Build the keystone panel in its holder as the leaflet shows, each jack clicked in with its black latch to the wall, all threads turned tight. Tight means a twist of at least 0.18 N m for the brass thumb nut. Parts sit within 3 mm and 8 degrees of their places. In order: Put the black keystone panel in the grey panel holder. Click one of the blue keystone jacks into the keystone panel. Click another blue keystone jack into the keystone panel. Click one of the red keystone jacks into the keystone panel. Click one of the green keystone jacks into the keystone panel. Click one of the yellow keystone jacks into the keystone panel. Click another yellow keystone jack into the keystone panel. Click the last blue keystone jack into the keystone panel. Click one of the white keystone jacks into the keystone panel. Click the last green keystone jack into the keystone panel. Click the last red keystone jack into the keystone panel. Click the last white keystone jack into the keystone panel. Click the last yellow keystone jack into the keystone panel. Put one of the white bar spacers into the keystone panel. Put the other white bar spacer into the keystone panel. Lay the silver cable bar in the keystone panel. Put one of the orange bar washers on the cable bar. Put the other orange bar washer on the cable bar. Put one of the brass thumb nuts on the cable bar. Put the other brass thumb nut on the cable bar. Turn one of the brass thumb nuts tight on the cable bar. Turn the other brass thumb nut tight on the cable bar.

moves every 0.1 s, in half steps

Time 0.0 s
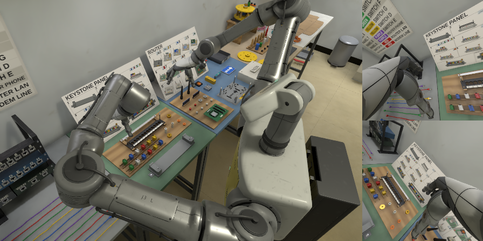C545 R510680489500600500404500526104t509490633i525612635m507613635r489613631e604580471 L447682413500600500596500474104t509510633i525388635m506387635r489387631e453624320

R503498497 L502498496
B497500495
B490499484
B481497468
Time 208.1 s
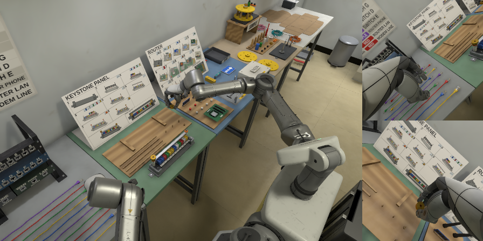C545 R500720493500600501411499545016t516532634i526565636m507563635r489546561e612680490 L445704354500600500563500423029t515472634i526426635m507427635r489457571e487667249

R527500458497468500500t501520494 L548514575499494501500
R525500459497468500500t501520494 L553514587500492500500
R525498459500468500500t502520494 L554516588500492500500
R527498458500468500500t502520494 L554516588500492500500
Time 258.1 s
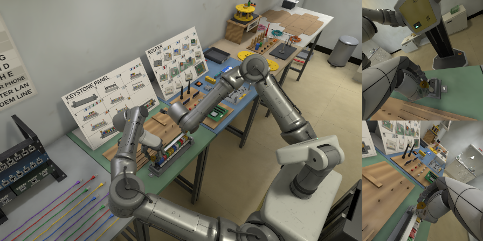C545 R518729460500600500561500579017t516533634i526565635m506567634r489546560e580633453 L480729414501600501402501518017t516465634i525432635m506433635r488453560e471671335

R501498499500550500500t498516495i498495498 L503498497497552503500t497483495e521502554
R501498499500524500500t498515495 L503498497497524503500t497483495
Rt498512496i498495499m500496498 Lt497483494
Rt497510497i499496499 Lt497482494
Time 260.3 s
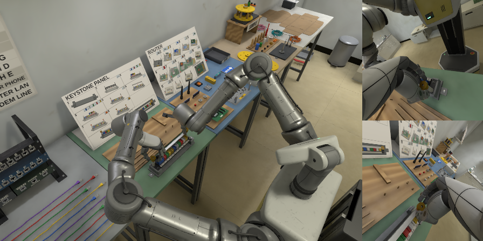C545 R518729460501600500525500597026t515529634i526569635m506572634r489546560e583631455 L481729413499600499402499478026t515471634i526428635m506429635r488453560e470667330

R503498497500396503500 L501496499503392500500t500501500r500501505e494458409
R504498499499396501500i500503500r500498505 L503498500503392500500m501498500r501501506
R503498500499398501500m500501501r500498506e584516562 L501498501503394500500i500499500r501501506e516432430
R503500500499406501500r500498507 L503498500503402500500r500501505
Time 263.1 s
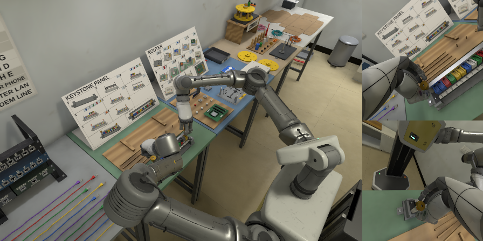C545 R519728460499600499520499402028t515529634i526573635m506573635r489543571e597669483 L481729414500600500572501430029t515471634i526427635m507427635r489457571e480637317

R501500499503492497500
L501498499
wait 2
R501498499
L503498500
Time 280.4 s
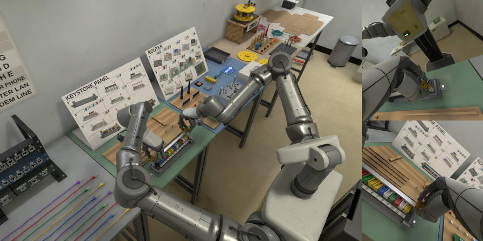C545 R519729460500600500418500557013t516535633i526568635m506561632r489544566e617647481 L481729414500600500406500534017t516467634i526433635m507435635r489453560e473670342

R496496493500504500500t505541478i496477491m500489495r500501497 Lt498481494i498509497m499505498
Rt505540479r500501497 Lt499476492i498512496m499507497
Rt504535483i494480492m499492496 Lt499475491m499508497
Rt501518494i496490497m500496498r500499500 Lt499488497i499506499m500504499
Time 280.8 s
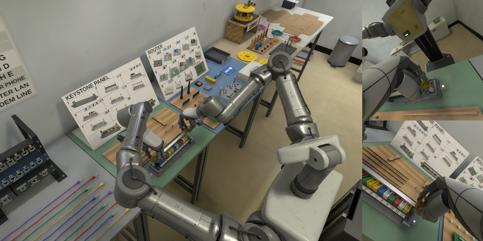C545 R519729460500600500418500558012t516536633i527568635m506560632r489544563e617647481 L481729414500600500406500534016t516466634i526433635m506436634r489453560e473670342

Rt500500499i501500500m501500500r500499502 Lt500501500i499500500m501500500
Rt500500499i501500500m501501500 Li500499500m501499500
Rt500501500i501501500 Lt500501500m500499500
Rt500501500i500501500m500501500 Li500499500m500498500
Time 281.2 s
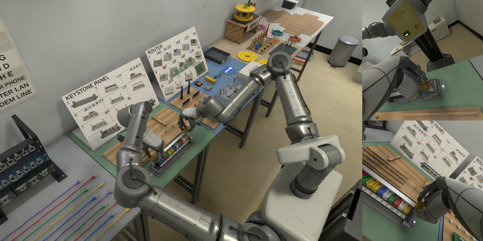C545 R519729460500600500419500558017t516532634i528569635m506562633r489544564e617647481 L481729414500600500406500534020t515469634i526431635m507434635r489453560e473670342

Rt500501500i500502500m500502500 Lt500501500i500498500m500498500
Rt500497499i500505500m500507500 Lt499503500i500496500m500495500
Rt499496500i499505500m501510501r500500503 Lt499504500i500497500m500497500
Rt499496500i498502500m501511502r500500505 Lt500502500m500496500r500501502
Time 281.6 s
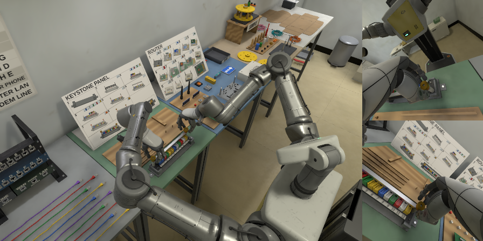C545 R518729460500600500419500558027t515529634i528574635m507570633r489543566e616646481 L481729414500600500406500534027t515472634i526428635m507430635r489453560e473670342

Rt500498501r500500505 Lr500502506
Rm500502501 Lm500498500r500503507
R501498499500498500500t500501500i499500500m500499500r500500502 L501498499500498500500r500502507
Rt500501500m500498500 L501498499500496500500i499499500r500501505
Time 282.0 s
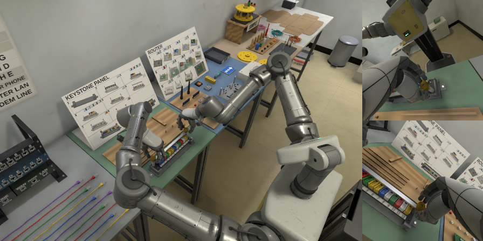C545 R518729460500600500418500557030t515528634i526573635m507574635r489543571e616646481 L481729414500600500406500533028t515472634i526428635m507427635r489456568e473670342

R501498499500498500500 L500498497501494501500m500499500
R501498499500498500500 L500500497501486501500r500500502
R501498499500496500500 L500498497500472500500e497492484
L503498497500458500500
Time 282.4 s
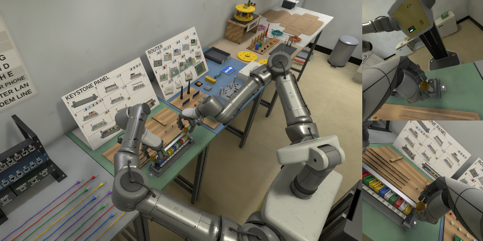C545 R518729460500600500417500556029t515528634i526573635m507573635r489543571e617647481 L481729414500600500402500519029t515472634i525427635m507427635r489457571e472669340

R502498496500498500500 L503498497500450500500
R502498496500498500500 L500498497500452500500
R500498497500496500500 L500498497501460499500
L501498499501472499500
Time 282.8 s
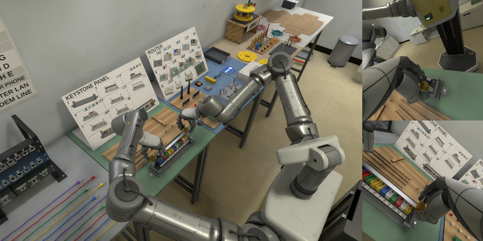C545 R518729459500600500416500554029t515528634i526573635m507573635r489543571e617647481 L481729414500600500401500487029t515472634i525427635m507427635r489457571e470667331

L503498497501484499500
L501498499501492501500
L501498499
L501498499500500500500
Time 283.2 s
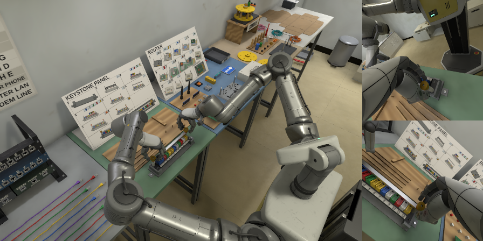C545 R518729460500600500416500554029t515528634i526573635m507573635r489543571e617647481 L481729414499600500402499482029t515472634i525427635m507427635r489457571e470666329

hold
Ri500501500m500501500 Lt500499500
Rt501503500i500497500m500497500 Lt501496500i500503500m500503500
R503498500t501505500i500496500m500496500 L503498497500502500500t501495500i500505500m500504500
Ri500496500 L503498497500504500500t501495500m500504500e504498510
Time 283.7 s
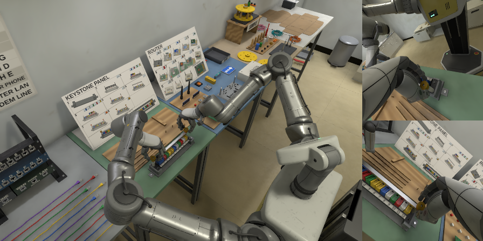C545 R518729460500600500416500554024t515530634i526571635m507571635r489543571e617647481 L481729414500600500402500483024t515469634i525429635m507429635r489457571e470666329

Rt500499500i500496500m500496500 L501498499500506500500t500501500i500505500m500504500
Rt500506499i500498500m500499500 L501498499500512500500t500501500i500504500m500504500
Rt502521493i499492497m499493497r500500498 L501498499500520500500t501490497i500504499m499503499
Rt504536485i498484494m499485493r500500497 L501498499500536500500t503474492i499509497m499508496r500500497
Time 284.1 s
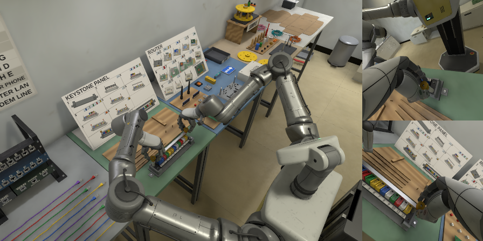C545 R519729460500600500416500554019t516533634i526568635m507568635r489543571e618647481 L481729414500600500400500491020t515469634i525434635m507433635r489457571e470667331

Rt505543478i497480491m499481490r500500497 L501498499500556500500t503469488i498512495m499511494e513516558
R500498500t505541479r500500497 L503498500500562500500t504467486i498514494m500513494r500500497
Rt505542478i496479492m499480490r500500497 L504498499500558500500t504464484i497517493m500514493r500500497
Rt505542478i496480492m498481491r500500497 L504498496499540501500t504461482i497521492m499514493r500500497
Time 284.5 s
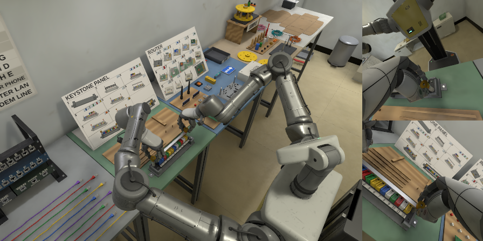C545 R519729460500600500416500554016t516534634i526566634m508567634r489544566e617647481 L481729414500600501405500531015t516465633i526432635m507436633r489456567e473670341

Rt505540480i496481493m498482492r500501497 L503498495499520501500t505458478i496524490m499515492r500500497
Rt504535484i497484494m498485494r500501497 Lt505458478r500499497
Rt503530488i498487496m499488495r500501497 Lt505458478m500514493r500499497
Rt502524491i499490497m498490496 Lt504461480i497523490m500513493
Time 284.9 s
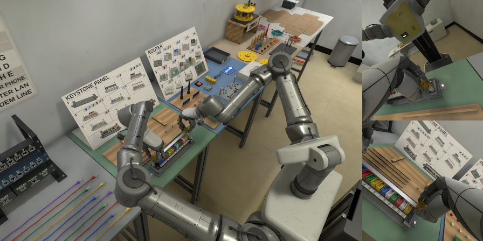C545 R519729460500600500416500554017t516534634i525567635m507567634r489545563e618647481 L481729414500600500408500538015t516465633i525432635m506437633r489456563e474670343

Rt501512496i499495498m500495498r500500499 L502498496500500500500t502480493i499511496m500506497r500501500
R500498500500498500500t500501500i499500500m501500500r500500502 L503498497500498500500t500501500i500500501m500501500r500501502
R500498500t500500499 Li499500500m500499500
Rt500501500i500501500m501501500 L503498497i499500500
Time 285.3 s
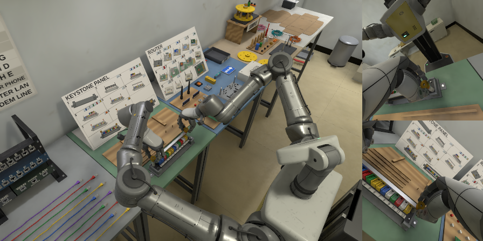C545 R518729460500600500415500553020t515531634i525568635m507568634r489545563e618647481 L481729414500600500407500537018t516468634i525431636m506436634r489456564e474670343

Rt500501500m500501500 L501498499t500499499i500499499m500499499
R501498499501498501500t500500499i500502500m500502500 L501498499500498500500t500500499i500498500m500499500
R501498499501492501500t499496499i500506500m500505500r500499501 L501498499500492500500t499504499i500495499m500494500
R501496499500486500500t499491499i500509500m500509500r500499504 L501496499500486500500t498509500i500492500m500488501r500500503e500496494
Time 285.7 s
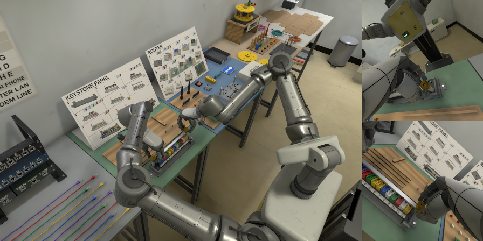C545 R519729460500600500414500551024t515530633i525571635m508570635r489544564e618647482 L481729414500600500406500535022t515469633i525428635m506433633r489456564e473670343

R500490497500482500500t499491500i501509500m499509500r500499505 L501490499500482500500t498510500i500492500m501489501r500500505
R500482497500484500500t499495501i501505501m499505501r500500505 L502480496500484500500t499506501i500496501r500500505
R501468499500482500500t500499501 L502466496500482500500t500502501m501498501r500500504
R503452500500478500500r500500502e522472489 L500452497501476501500m500499501
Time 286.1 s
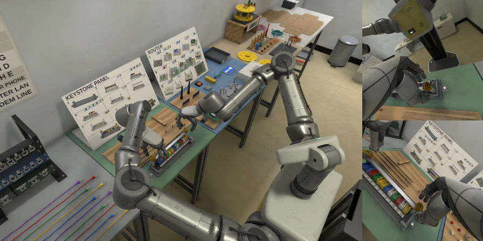C545 R518725460500600500408500540041t514522634i526579636m507579635r489544570e622646481 L481725414500600499403500523040t514478634i525421636m507422635r489457570e473667340

R516440510500482500500t500501500i500499500 L499450493503472500500t500499500
R535436525500494500500r500500501 L495454483501470499500e496472466
R549444537500508500500 L490464477500468500500
R554454543500516500500 L488472471500466500500
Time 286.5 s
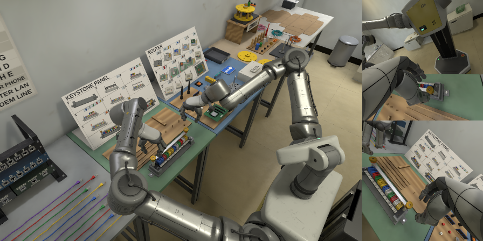C545 R524713465499600500406499535040t514522634i526578636m507579635r489544571e633640479 L480716412499600500400499502040t514477634i525421636m507422635r489457571e472661332

R550464541500518500500 L485478468500466500500
R542470532501516499500 L484478466501468499500
R530478522501512499500 L484480466501468499500
R519484513501508499500 L482480465500468500500e501482446
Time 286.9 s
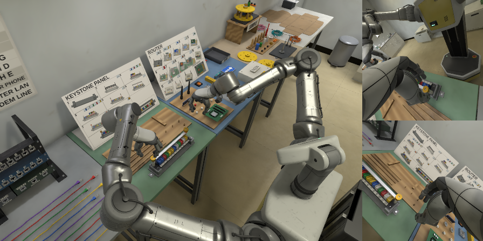C545 R533707472499600500411499545040t514522634i526578636m507579635r489544571e643640479 L476712405500600500403500478040t514477634i525421636m507422635r489457571e471658319

R511490506 L482478465500468500500
R505496503 L484478466500468500500
L486482469500472500500
L487484474500476500500
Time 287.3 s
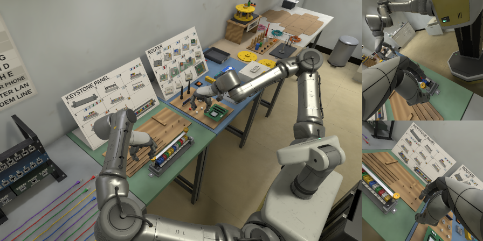C545 R535706473500600500411500546040t514522634i526578636m507579635r489544571e645640478 L472708399499600500410499456040t514477634i525421636m507422635r489457571e471654308

L491488481500482500500
L497492487500488500500
L499496493500494500500
hold
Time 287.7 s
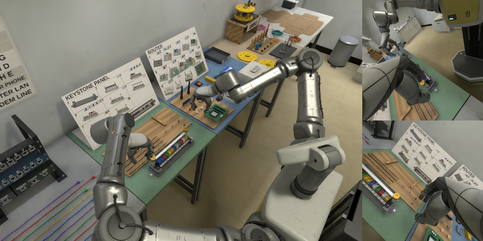C545 R535706473500600500411500546040t514522634i526578636m507579635r489544571e645640478 L471706396499600500415499447040t514477634i525421636m507422635r489457571e472653303

L501498499
hold
hold
hold
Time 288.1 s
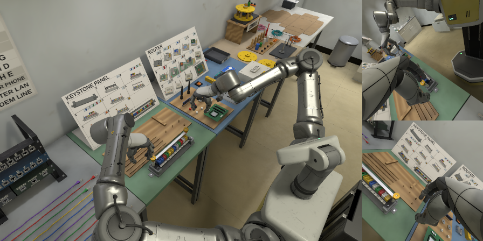C545 R534706473500600500411500546040t514522634i526578636m507579635r489544571e645640478 L471706396499600500415499447040t514477634i525421636m507422635r489457571e472653303

hold
hold
hold
hold
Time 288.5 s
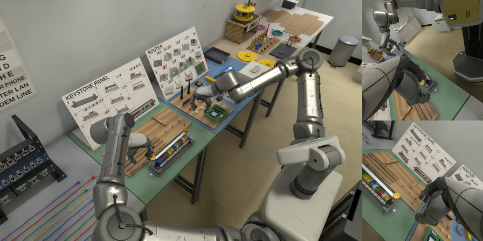C545 R534706473500600500411500546040t514522634i526578636m507579635r489544571e645640478 L471706396499600500415499448040t514477634i525421636m507422635r489457571e472653303

done
